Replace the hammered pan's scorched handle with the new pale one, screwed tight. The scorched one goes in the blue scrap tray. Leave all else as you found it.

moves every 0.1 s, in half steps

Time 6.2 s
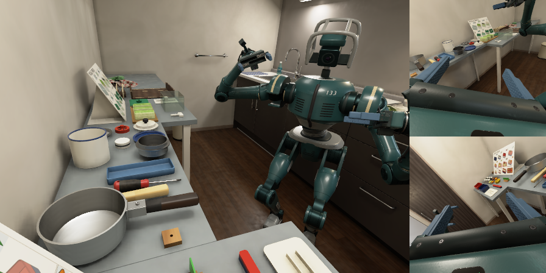C523 R556520493496506400408538507110e531574588 L619554423412508547546538580110e691612432

hold
R500496500 L500496500
R500484500e500484500 L500484500e500484500
R500468500e502468501 L500468500e500468500
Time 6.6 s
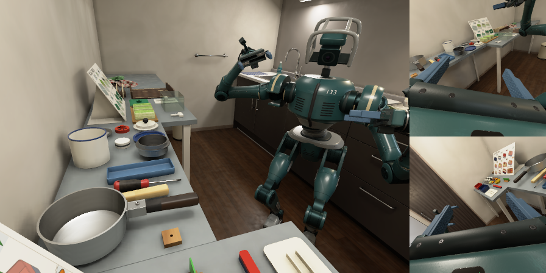C523 R555518493496506400408538507110e531573587 L619552423412508547546538580110e691611431

R500454500e500456500 L500456500e500456500
R500448500e498450495 L500448500e498450495
R500452500e498452495 L500450500e500452496
R500454500e499456497 L500454500e499456497
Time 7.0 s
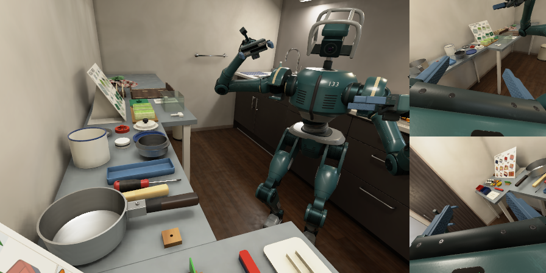C523 R555507493495507400408538507110e531563587 L619541423412508547546538580110e691601431

R500458500e500458500 L500460500e500460500
R500460500e500460500 L500462500e499460502
R500458500e500458500 L500458500e500458500
R500460500e500460500 L500460500e502460501
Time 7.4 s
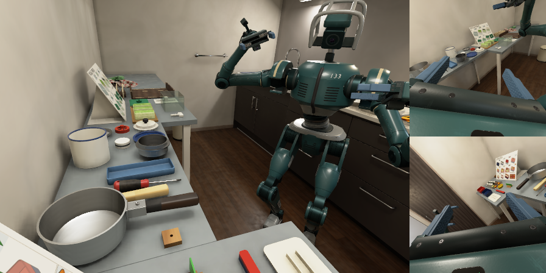C523 R555499493496506400408538507110e531554587 L619534423412508547546538580110e690592431

R500460500e500460500 L500460500e502460501
R500468500e502464505 L500468500e502464505
R502478501e505474509 L500478500e501474507
R500492500
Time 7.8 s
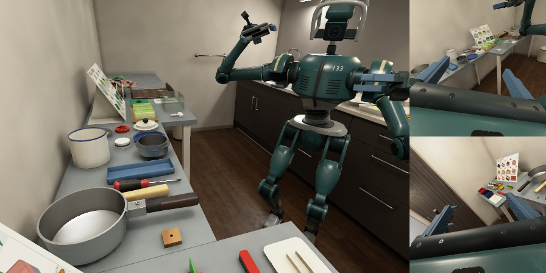C523 R556492493496506400408538507110e531547588 L619527423412508547546538580110e691585432

hold
hold
hold
hold
R500500500 B501499500
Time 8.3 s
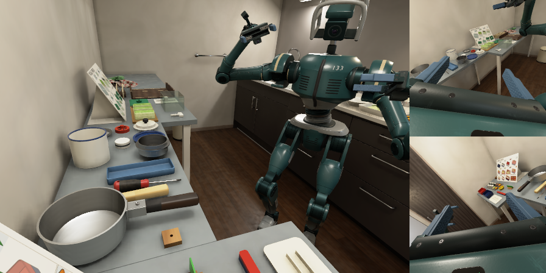C523 R555492493496506400408538507110e531547588 L619527423412508547546538580110e691584432

B506497501
B514494503
B522491505
B529488507
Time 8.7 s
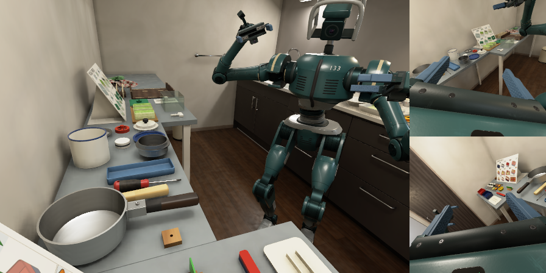C523 R550492489496506400408538506110e526547584 L614527419411508546545538581110e687584429

B537484509
B543481510
B549479511
B554478512
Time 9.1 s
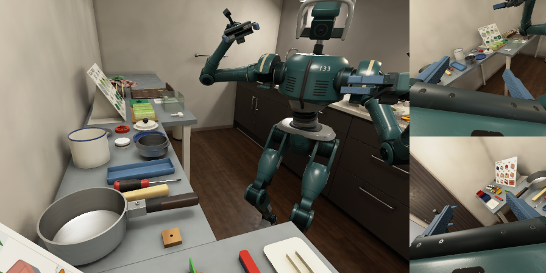C523 R533492476500506400408538503110e508547572 L599526408410508543542538582110e673584422

B558476513
B561474514
B564473515
B566472515
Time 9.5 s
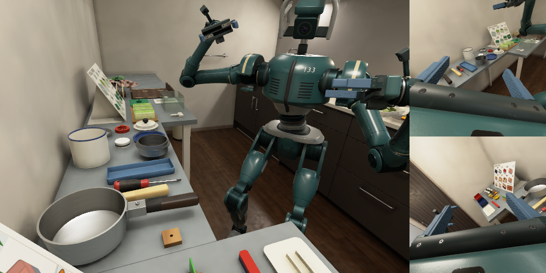C523 R513492460503506400408538499110e482547552 L582527394408508540539538584110e653584409

B567472515
B567472515
B566472515
B565472515
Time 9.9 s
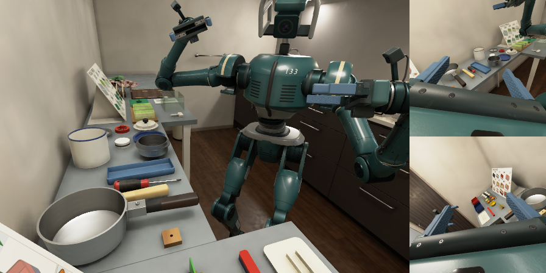C523 R487492436508507401408538495110e454547530 L559527374407508535535538586110e632584394

B561474514
B557476513
B553478512
B547480511
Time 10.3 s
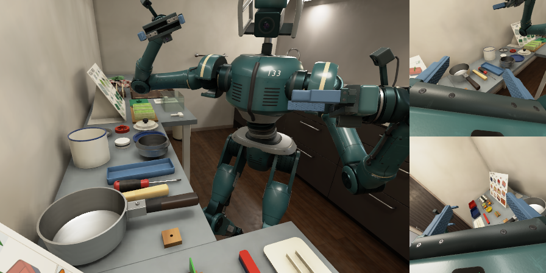C523 R470493419512507401408538492110e431547509 L544527360405508532532538587110e614584381

B542482510
B536485508
B528488506
B520491505
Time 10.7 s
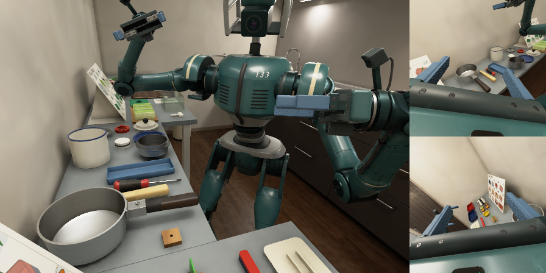C523 R457493406514507401408538489110e417547495 L533527348405508529530538588110e603584372

B512494503
hold
hold
hold
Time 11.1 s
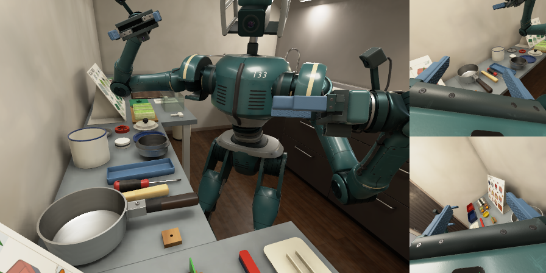C523 R456492405515506401408538489110e414547493 L531527347405508529530538588110e600584370

hold
hold
R499504497504498491460 L495502515504498491460
R499508497507498479460 L488502536508494477460
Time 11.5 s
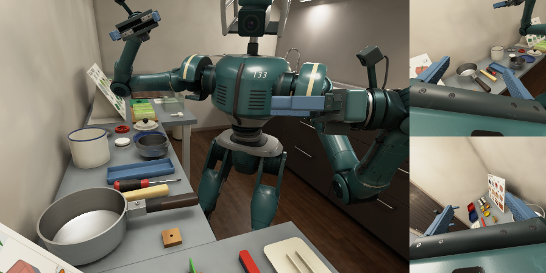C523 R456493404516508402410542489100e414547493 L531527349405511528530535589105e601584370

R498516495514496463460 L476502568515490456460
R499522493521494448460 L467504595520484439460
R497526492526494437465 L461510612524480432460e504412447
R497526492527496433500 L461518614523478429462e468400444
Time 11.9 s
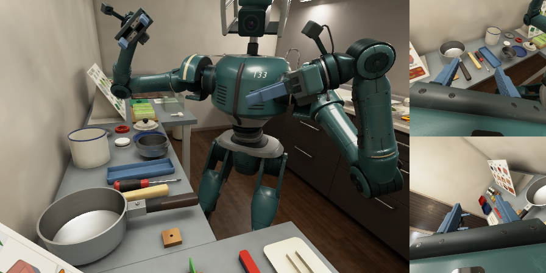C523 R456497403522514404429570494069e414549492 L525528366412542522530512595073e605572362

R500528491529498434500 L453528611522476431500e438394448
R500528491533498436500 L446534603518476434500e430380456
R501530494534498438500 L432546584512474442500e423388470
R502530495534500438500 L422556564508474451500e414410486
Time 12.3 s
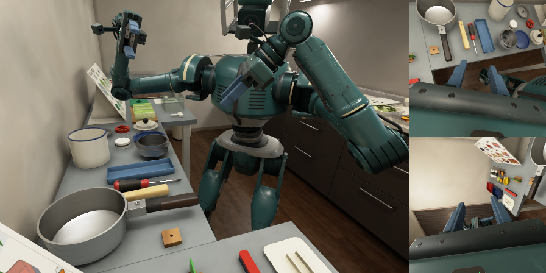C523 R456504401534523409475596515052e415550491 L511536389440579514509489599044e591548353

R504534495536504439500 L412566546505476465500e405450502
R503534497539504441500 L407574533500476476500e405480513
R504532495541506442500 L407584527494478489500
R502530496541506442500 L414590526489478500500
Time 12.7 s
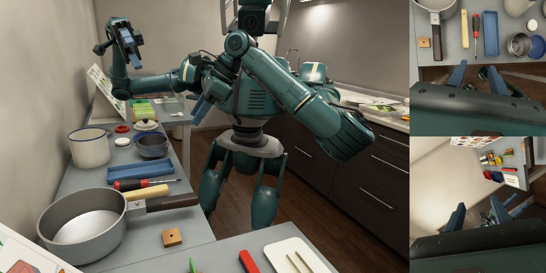C523 R456511400543532415517589542052e415551492 L492552395451587504490490599044e573542355

R502532495543508442500 L427602527486478511500
R501530494544510445500 L439606525485478520500
R502528495545510448500 L450608519485478524500
R502528496547510449500 L457606514487480525500
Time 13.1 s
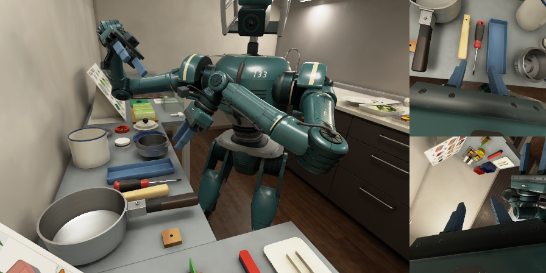C523 R457517399552538424551557564052e415551491 L480575400441580485474499597044e565552359

R500530496550512450500 L455594502491486520500
R501528494550514452500 L455578493494492513500
R501528494551516455500 L463554490
R500528496553516455500 L475534493
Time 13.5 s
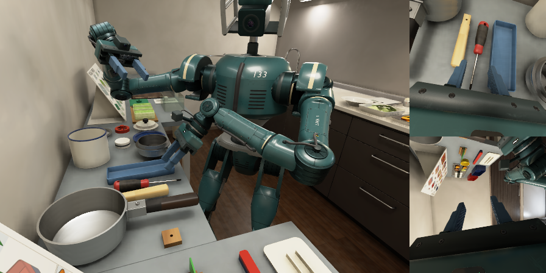C523 R457523398559545434571510570052e414550488 L472589399436574479469500595044e564563362

R500530496554518456500 L486516496500500500500
R500530496555518459500
R500528496556520462500
R500528496558520462500
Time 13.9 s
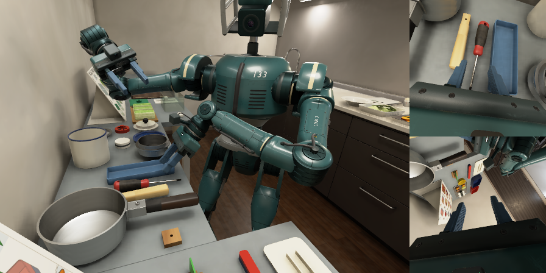C523 R457529397566551445575461554052e414549485 L471590398437574479469500595044e563564363

R500528496557520464500
R498528495558522467500
R500528496559522469500e498490484
R499526497555522474500
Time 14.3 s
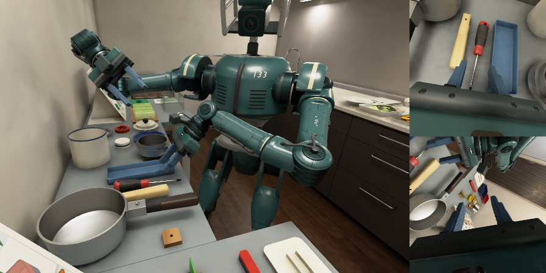C523 R457534396571555456568431523052e414548481 L471590398437574479469500595044e563564363

R498518499541516481500
R499512497525510487500
R499506497514506493500
R500502500505502498500
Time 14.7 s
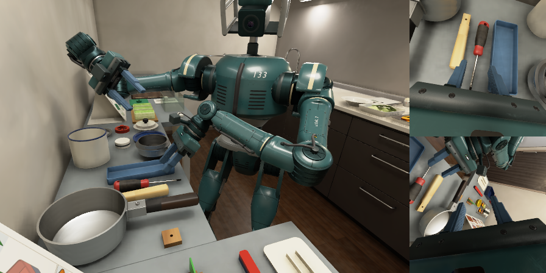C523 R456537395573557462561421500052e414548479 L471590398437574479469500595044e563564363

hold
hold
hold
L491508496500500500489
L479518493
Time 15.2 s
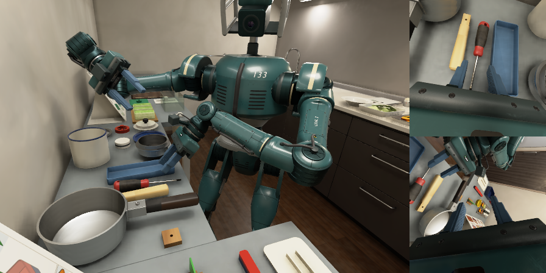C523 R456537396573557462562421501052e414548479 L470591398437574479469500595035e563564363

L466532487500502500500
L455542482
L455544482500502500500
L462540487
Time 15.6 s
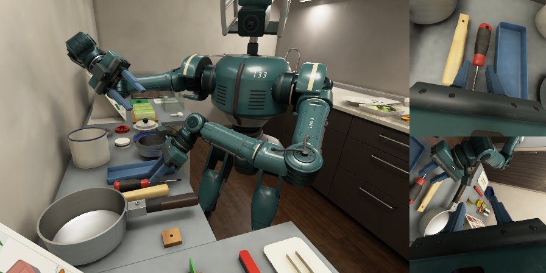C523 R456537396573557462562421501052e414548479 L461600394437575480470500595033e560566366

L475526491
L486516496
L495508498
hold
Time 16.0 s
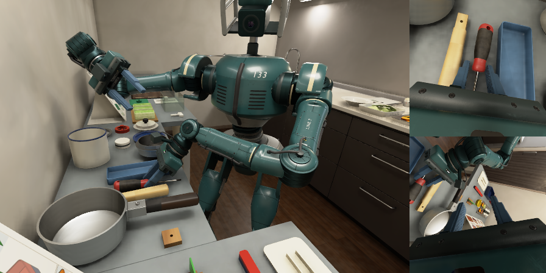C523 R456537396573557462562421501052e414548479 L458603393436575480470500595033e558568367

hold
L500500500500500500467
hold
hold
hold
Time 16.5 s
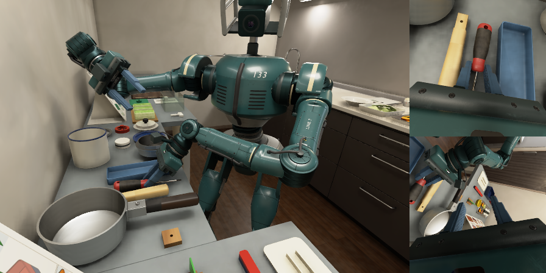C523 R456537396573557462562421501052e414548479 L458603393436574480470500595025e558568367

hold
hold
L504488502
L505474502
L509450504
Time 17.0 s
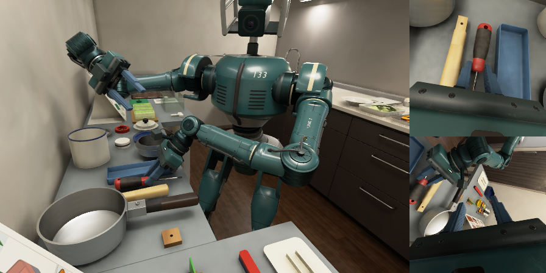C523 R456537396573557462562421501052e414548479 L459600394437575480470500595025e558567367

L514432504499502502500e501464483
L522424499499508506500
L530422491497516512500
L542428479495530522500
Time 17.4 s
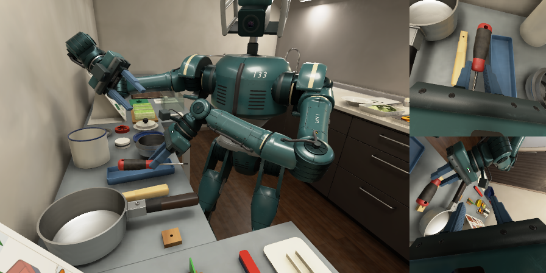C523 R456537396573557462562421501052e414548479 L463586394432572483476500597025e562560362

R503500499 L553432469490544533500
R509506495 L563436460486552542500
R519514491 L568438460484552546500
R530524487 L565440463483548547500
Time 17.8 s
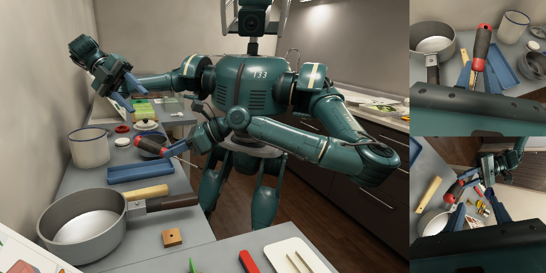C523 R459539394573557462562421501052e414548479 L478570385411546508513509599025e592558355

R537528481 L561444466482544547500e625434499
R534526482 L548454471486530537500e588420499
R525520487 L531464474490518528500e554442502
R514512493 L515482487495510515500e523478503
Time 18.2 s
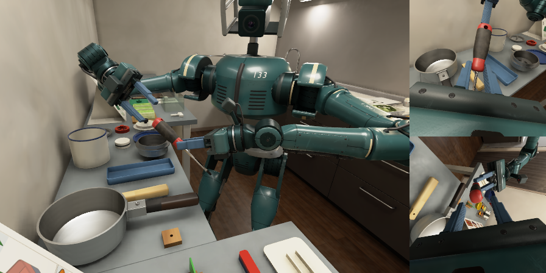C523 R465544391573557462562421501052e415551476 L486562380406525523529523593025e612545355

hold
L501498498
hold
hold
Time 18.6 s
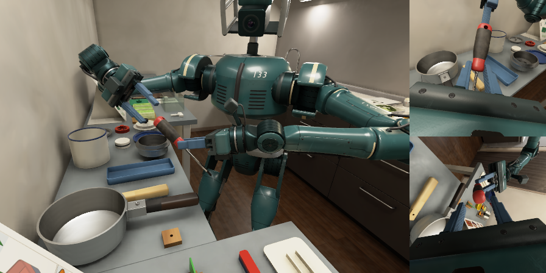C523 R466544391573557462562421501052e415551476 L487562379406524524530524593025e613545356

R504502495
R511506490501500503500
R523514482500502504500
R534522478500502504500
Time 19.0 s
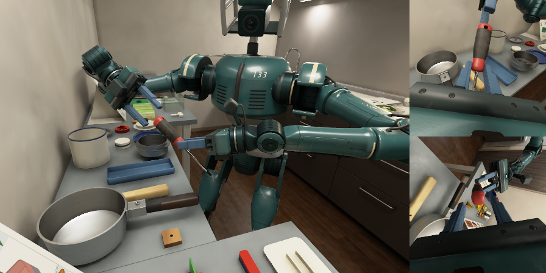C523 R469546388572558462563423500052e415551474 L487562379406524524530524593025e613545356

R538530478
R541532477
R540532478
R537530481
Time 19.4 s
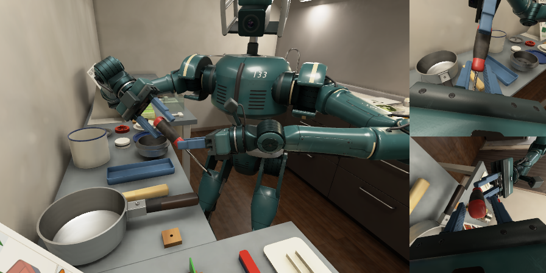C523 R477553383571559462564423500052e417554468 L487562379406524524530524593025e613545356

R526524485
R517514490
R508506497
hold
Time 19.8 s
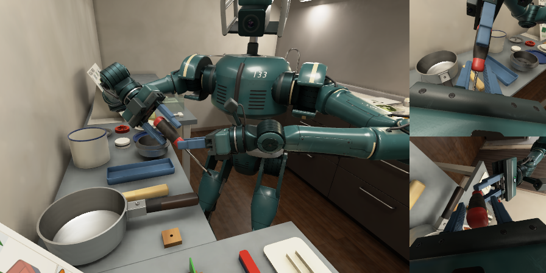C523 R481556382571559462564423500052e418556466 L487562379406524524530524593025e613545356

hold
R500500500500500500460
R500500500500500500460
R500500500500500500460
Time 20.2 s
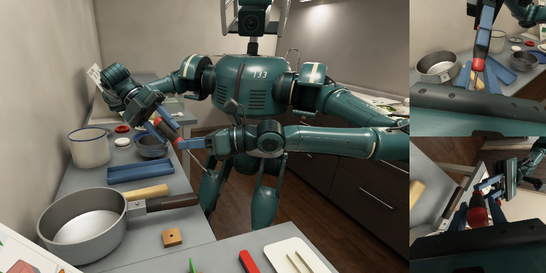C523 R480556382571559462564423500037e418556466 L487562380406524524530524593025e613545356

R500500500500500500460
hold
hold
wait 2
L500500500500500500521
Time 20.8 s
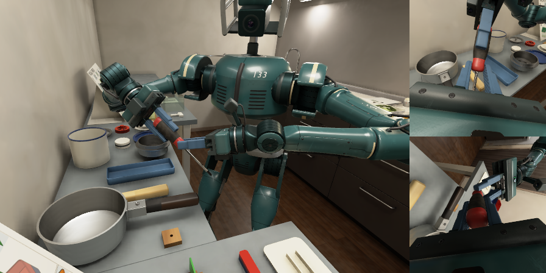C523 R480556382571559462564423500029e418556466 L487562379406524524530524593025e613545356

hold
hold
hold
hold
hold
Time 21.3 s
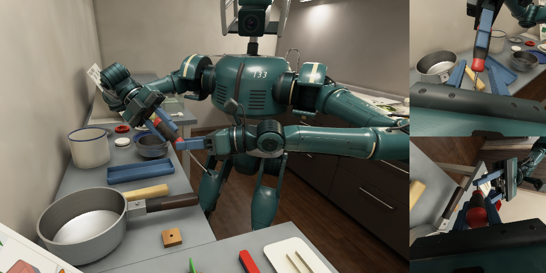C523 R480556382571559462564423500029e418556466 L487562379406524524530524593046e613545356

L507498499
L518496495
R500498500502500501500 L536492492
R499498497504502502500 L558488488
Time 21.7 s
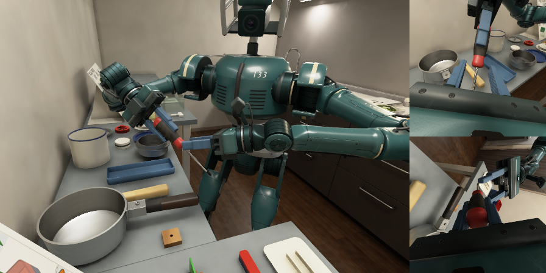C523 R480556382571560462564423499029e418556466 L492560378406524524530524593046e617545357

R497498492513510501500 L579486494
R493496486526520501500 L592490506
R488494477541532501500 L583500510501496498500
R482490470552544501500 L557512504504490491500
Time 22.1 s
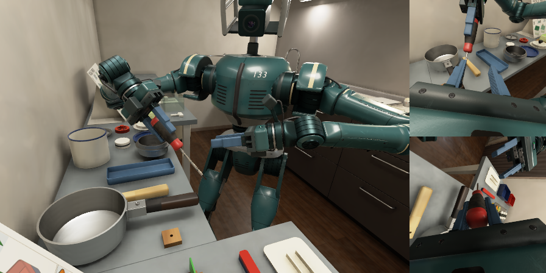C523 R479555378564568465562427470029e418552461 L510559379406525522528523593046e635547366

R482490470553546504500 L519522491506486485500e516464507
R485492476544542504500 L482530477509482480500
R487494479536538503500 L459532469510480478500
R486494478534538502500e509462469 L449536467511476476500e440508463
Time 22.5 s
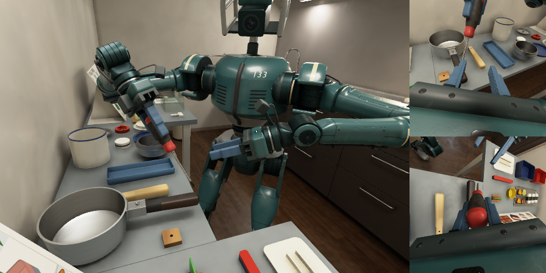C523 R475553373552580471548444433029e420544452 L506565374408538511518514597046e633540364

R486492476537542505500 L442544463514466473500e425540462
R485490474539550506500 L435550458516458470500e403544462
R482488470540556509500 L429552458516450468500e385534462
R479488469541564512500 L428556460515446467500e374526468
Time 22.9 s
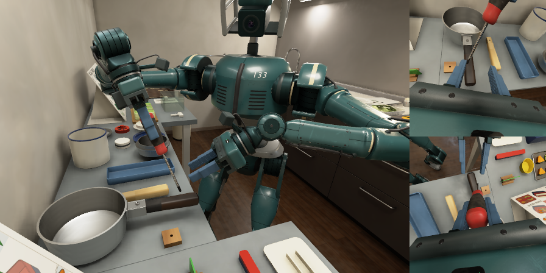C523 R472551367538590479520470407029e424534443 L492576365419557489488502599046e613547356

R480486467540568513500 L443544466511454476500
R481486468537570516500 L463532475507468484500
R481486468533570519500 L482516486504484491500
R479486469529570519500 L493506495
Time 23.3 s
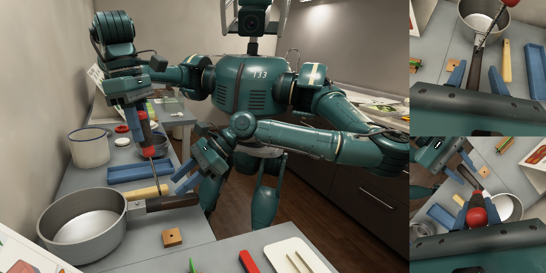C523 R468548360518598489472495404029e433524433 L485582361428566477469500595046e597550354

R481484470524570519500
R482486470521568522500e558452462
R486488476515554520500e552454472
R489490484510536513500e537468481
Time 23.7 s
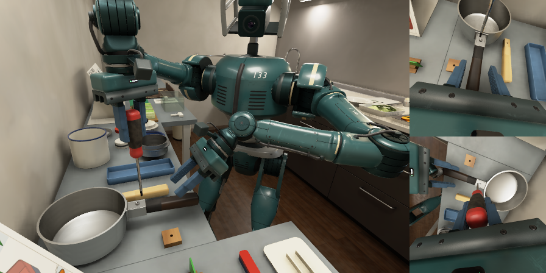C523 R464546355502600499434500425029e445514425 L485582361428566477469500595046e596550354

R494496493504518506500
hold
R500500500
hold
hold
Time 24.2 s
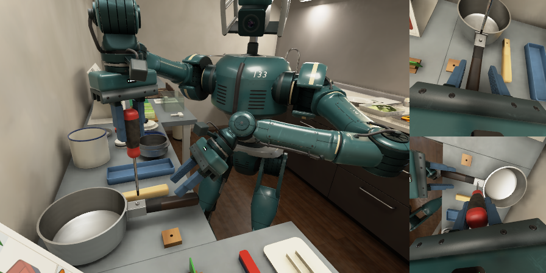C523 R464545354500600500430500428029e447513424 L485582361428566477469500595046e596550354

R499502502 L496506498501498498500
R497506501 L491514496502498495500
R495514502 L479530493503500488500
R494520504 L470540489505500485500
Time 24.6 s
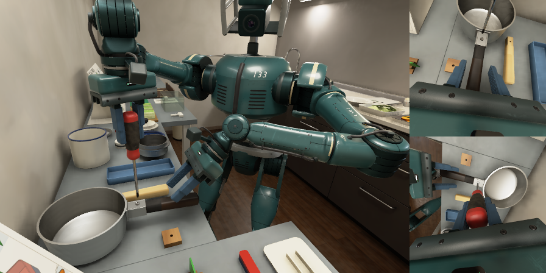C523 R463547354500600500430500428029e446514424 L482586360433570478469500595046e593551354

R494518504 L466542487504500486500
R497512503 L470538489501498492500
L479528493502498496500
L486518496
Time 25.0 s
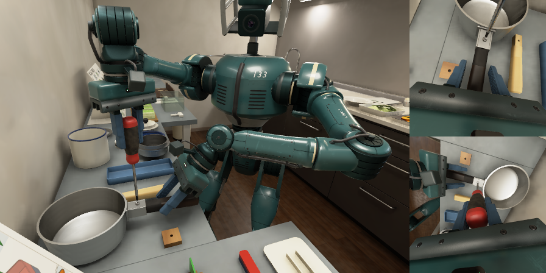C523 R463550355500600500430500428029e444515425 L476593358437574478468500595046e585553354

hold
hold
L500500500500500500460
L500500500500500500460
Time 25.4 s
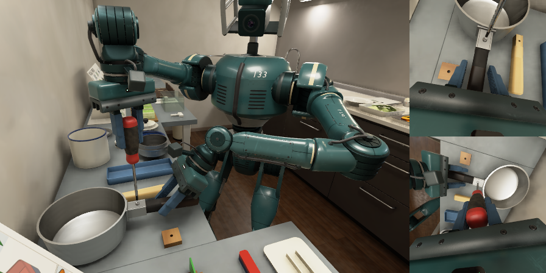C523 R463550355500600500430500428029e444515425 L476594358437574478468500595038e584553354

L500500500500500500460
L500500500500500500466
hold
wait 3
R499502502
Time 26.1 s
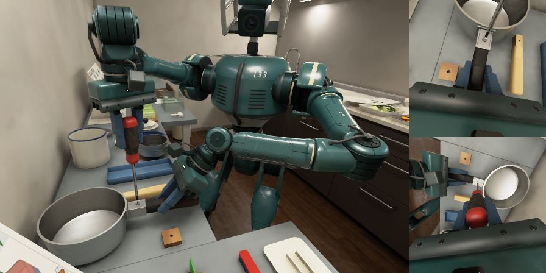C523 R463549355500600500430500428029e444515425 L476594358437574479468500595027e584553354

R499510502
R497518501
R498520499
R500516500500486500500
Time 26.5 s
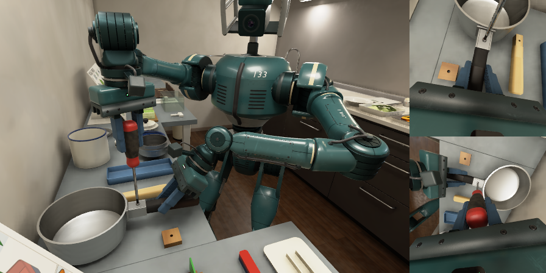C523 R463552355501600499431500428029e443516426 L476594358437575479468500595027e584553354

R496514498502450501500
R495510498502416501500 L498498499
R496510498501402503500
R497510497501402503500
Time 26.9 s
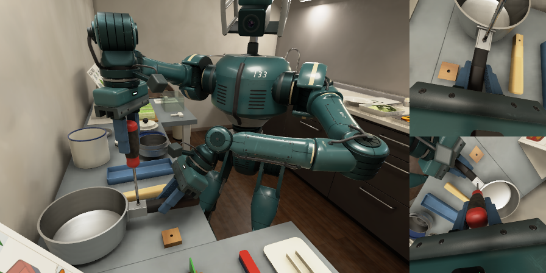C523 R462552355501600499474499404029e443518425 L476594358437575479468500595027e584553354

R499510497501402503500
R497510497502400501500
R497510497502400501500
R499506497502402501500
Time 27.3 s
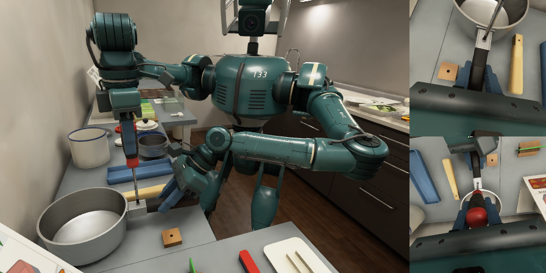C523 R462552354501600499550499413029e444519424 L476594358437575479468500595027e584553354

R499508497502398501500
R499508497502398501500
R499510497502400501500
R502510501501400503500
